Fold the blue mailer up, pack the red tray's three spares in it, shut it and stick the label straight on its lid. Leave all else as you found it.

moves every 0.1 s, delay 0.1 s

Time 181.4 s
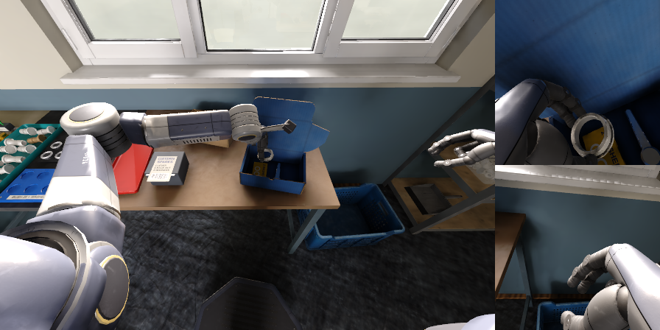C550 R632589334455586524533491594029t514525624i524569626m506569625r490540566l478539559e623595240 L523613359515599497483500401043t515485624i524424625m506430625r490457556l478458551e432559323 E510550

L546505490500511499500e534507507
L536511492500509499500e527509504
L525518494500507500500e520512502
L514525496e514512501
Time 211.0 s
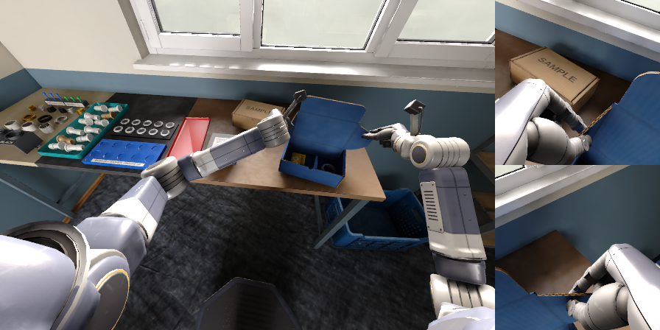C550 R603600368458565564584500554000t514540623i516553626m506545563r490543556l478542551e608611255 L540602383565565541553500415000t517461624i518447626m507455563r490458556l478458551e450595317 E510550

R494499497500513500500e493505507 L507498496501493499500
R492500496501513500500e492505508 L507498496501494499500
R491500496501512500500 L506498496500495500500
R491499497500511499500 L506498497500496500500
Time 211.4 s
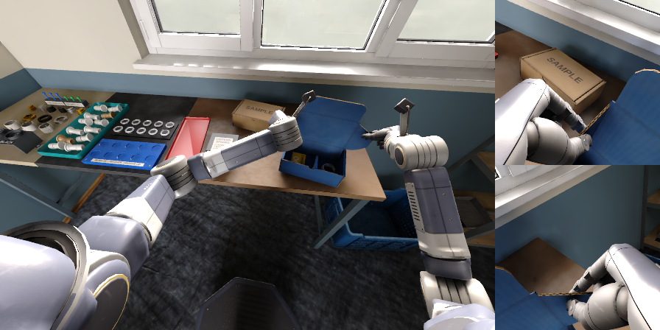C550 R602600367473564572593500536000t514541623i516553626m506545563r490543556l478542551e605613257 L542601382559564548563501422000t518461624i518446626m507455563r490458556l478458551e456594318 E510550

R491499497500509499500 L505498498500497499500e508494502
R490500497500507500500 L504498498
R490500497500505500500 L504498498500500500500
R490500498500503500500t506512495 L504498498t499484494i502520492r500499499
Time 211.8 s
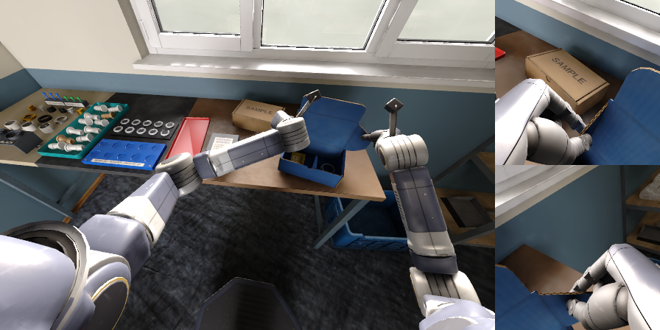C550 R600600366481564574597499526000t514541623i516554626m506545563r490543556l478542551e603613259 L543601382557565551566501425000t518461624i518446626m507455563r490458556l478458551e459592319 E510550

R493499499500502500500
hold
R495499500
hold
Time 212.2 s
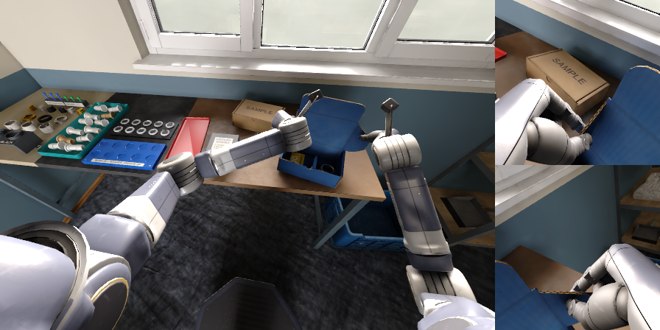C550 R599600366482565574597499524000t515541623i516553626m506545563r490543556l478542551e602614260 L543601382557565551566501425000t518461624i517445627m507455563r490457556l478458551e459592319 E510550

hold
R496499500 Lt498485494
hold
R495499499
R493499498501501500500 L503499498500502499500
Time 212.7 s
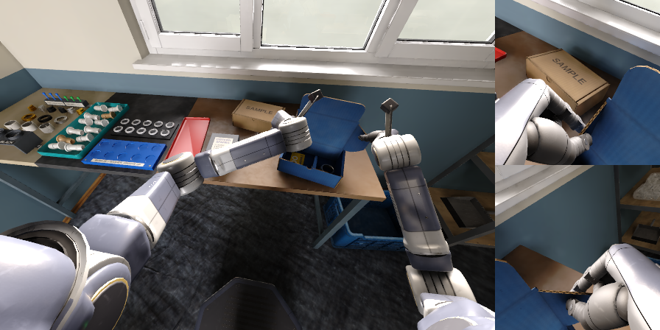C550 R599600366482565574597499524000t515541623i516553626m506545563r490543556l478542551e602614260 L543601382557565551566501425000t518461624i517445627m507455563r490457556l478458551e460592319 E510550

R490500496500503500500 L504499498500503499500
R486500494500505500500 L505499498t497485494i503522491
R485500494500506500500 L505499498500503499500
R486500496500505500500t503512496 L505498498
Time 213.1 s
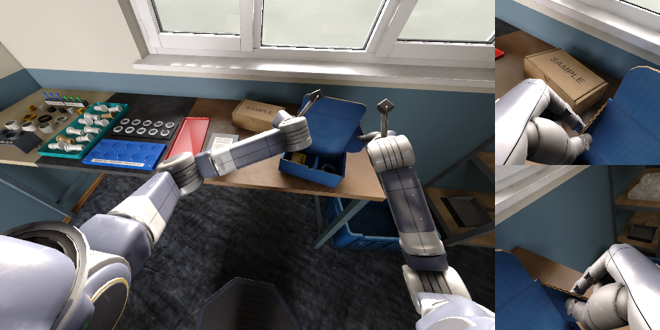C550 R596601363487565575598499517000t517540623i516553626m506545563r490543556l478542551e600615262 L545601382558564549564500423000t517461624i517446626m507455563r490457556l478458551e460592319 E510550

R487499498501503500500 L504498498501501499500
R486499500501502500500t500514495 L504498498501500500500
R487500501500502500500 L503499498500500500500
R487499503e499495510 L504499497500500499500
